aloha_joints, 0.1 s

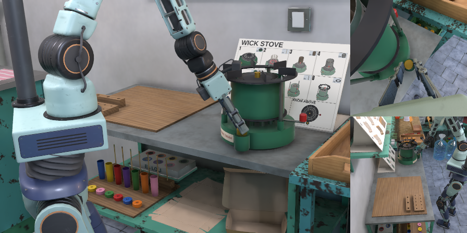R joints -24 27 -26 135 146 12 -135, 501 -10 951, 49 -5 -87, -10 -100 0, 30. Torso joints 427. Base. Camera -42 -1182 1408, 27 91 -31, 95 -30 -5
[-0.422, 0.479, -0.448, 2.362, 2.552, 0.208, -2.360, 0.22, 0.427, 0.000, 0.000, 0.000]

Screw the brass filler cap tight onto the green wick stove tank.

[-0.402, 0.465, -0.427, 2.362, 2.534, 0.200, -2.350, 0.21, 0.427, 0.000, 0.000, 0.000]
